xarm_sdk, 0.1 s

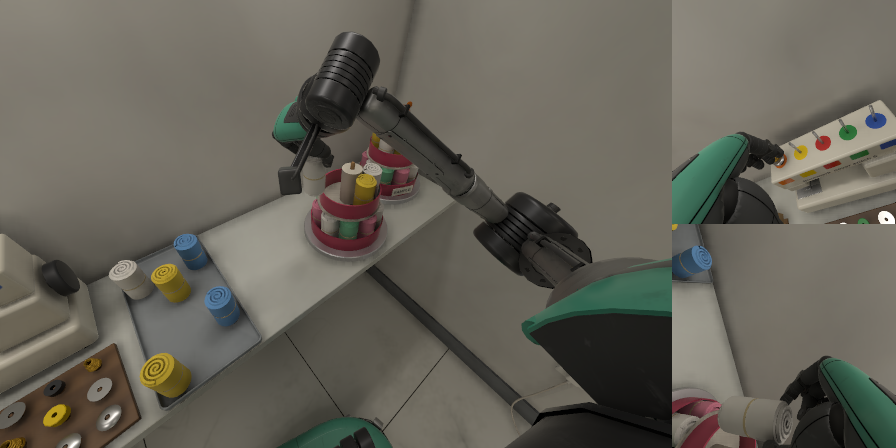R 515 -171 267, 35 -47 -81, 81 59 1, 24, tips 15 18 124, 15 72 125, 6 43 69, -10 41 62, -21 40 56. L 352 418 340, 1 0 -100, -86 -51 -1, 96, tips 15 12 123, 21 -106 124, 4 -106 125, -13 -107 122, -28 -104 102. Base. Head -24 39. Camera 134 -35 512, 62 -32 -72, -40 -91 5
right.set_servo_cartesian([515.2, -170.7, 266.9, 179.6, 36.1, 125.8])
right.set_gripper_position(213)
right.move_thumb(14.8, 18.4, 123.9)
right.move_index(14.8, 71.5, 125.3)
right.move_middle(6.4, 43.4, 69.4)
right.move_ring(-9.9, 41.1, 62.4)
right.move_little(-21.4, 40.0, 56.1)
left.set_servo_cartesian([352.3, 417.8, 339.8, -179.6, -0.6, -59.2])
left.set_gripper_position(850)
left.move_thumb(15.1, 12.0, 123.1)
left.move_index(21.1, -105.7, 124.2)
left.move_middle(4.0, -106.2, 125.3)
left.move_ring(-12.5, -106.9, 121.6)
left.move_little(-28.1, -104.4, 102.2)
base.move(0.0, 0.0, 0.0)
head.move(-23.9, 39.0)

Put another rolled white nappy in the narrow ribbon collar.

right.set_servo_cartesian([514.1, -221.3, 274.5, 180.0, 35.7, 119.5])
right.set_gripper_position(83)
right.move_thumb(14.9, 21.9, 123.5)
right.move_index(15.0, 68.2, 124.8)
right.move_middle(6.4, 43.5, 69.4)
right.move_ring(-10.0, 41.3, 62.4)
right.move_little(-21.1, 40.1, 56.1)
left.set_servo_cartesian([352.4, 417.7, 339.7, -179.5, -0.5, -59.2])
